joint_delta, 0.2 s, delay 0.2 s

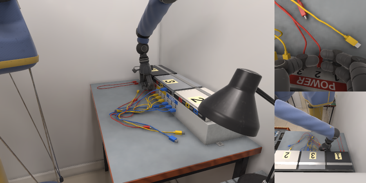R joints 89 41 -115 101 -71 -12 87, 730 -302 39, 4 -15 -99, 45 88 -11, 3, tips 0 -14 156, 15 9 161, -15 12 161. Torso joints 853. Camera -112 -1038 464, 66 66 -36, 70 -71 -1

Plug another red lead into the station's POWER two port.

R505498492487508507490497t500520486i500479483m500478486
